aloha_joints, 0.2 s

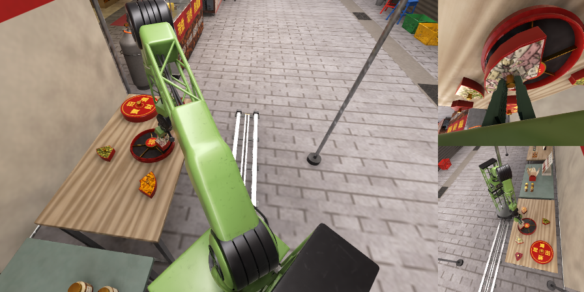R joints 18 59 114 -29 -22 7, 855 -213 891, 47 4 -88, -8 100 0, 17. Torso joints 863. Base. Camera -4 141 1782, 48 -46 -75, -69 -72 0
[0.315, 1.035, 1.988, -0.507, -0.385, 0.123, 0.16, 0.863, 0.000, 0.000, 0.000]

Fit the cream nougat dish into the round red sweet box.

[0.318, 1.048, 1.978, -0.535, -0.383, 0.142, 0.00, 0.863, 0.000, 0.000, 0.000]
